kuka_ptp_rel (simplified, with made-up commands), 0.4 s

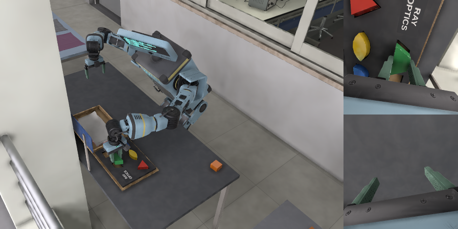R joints 138 72 -85 124 -76 102 -35, 410 -330 922, 0 1 -100, -100 0 0, 110. L joints 129 36 -88 54 90 -96 108, 668 360 871, 0 0 -100, 100 1 0, 35. Torso joints 291. Base. Camera 1217 1393 2153, -51 -57 -64, -78 62 6

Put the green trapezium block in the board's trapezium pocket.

R: GRIP(110.0)
L: PTP_REL {A1 -2.37, A2 0.33, A3 0.36, A4 0.42, A5 -0.48, A6 1.96, A7 -0.43}
L: GRIP(22.7)
